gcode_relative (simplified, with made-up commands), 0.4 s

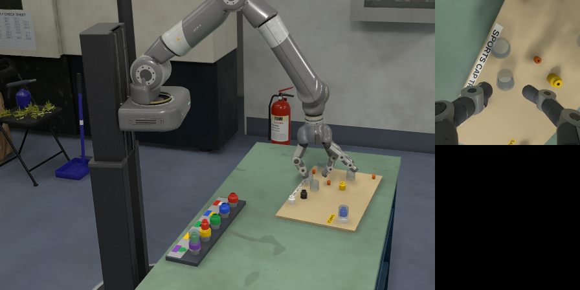R 621 -85 899, 5 0 -100, 99 15 5, 42, tips 0 -34 176, 30 124 157, 0 32 178, -30 124 157. Base. Camera 561 -1900 1718, -14 92 -37, 99 13 -3

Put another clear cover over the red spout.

G91 G1 X-0.2 Y-0.7 Z-25.3 A0.0 B0.0 C0.0 S33.5
M100 (thumb) 0.0 4.1 -0.4
M100 (middle) 0.0 -4.1 -0.4
